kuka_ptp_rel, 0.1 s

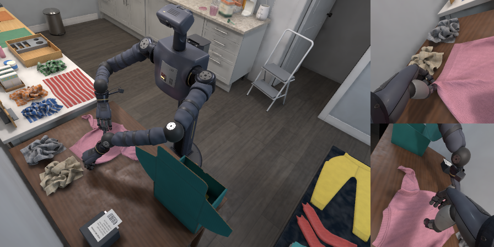R joints 45 40 -52 114 62 -69 -2, 481 -83 120, 2 1 -100, 50 86 2, 40, tips 15 20 125, 21 74 125, 4 75 125, -13 75 122, -28 77 109. L joints 76 19 -99 68 67 -38 31, 657 24 37, -3 -5 -100, -86 51 0, 0, tips 17 -49 122, 19 -64 125, 5 -45 124, -13 -51 122, -28 -53 110. Torso joints 704. Base. Camera 877 757 1057, -56 -43 -71, -69 72 11

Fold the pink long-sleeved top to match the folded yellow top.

R: PTP_REL {A1 0.43, A2 -1.50, A3 -1.13, A4 -1.39, A5 0.68, A6 0.43, A7 -3.51}
R: GRIP(39.9)
L: PTP_REL {A1 -0.01, A2 -0.04, A3 0.00, A4 -0.08, A5 0.06, A6 0.01, A7 -0.07}
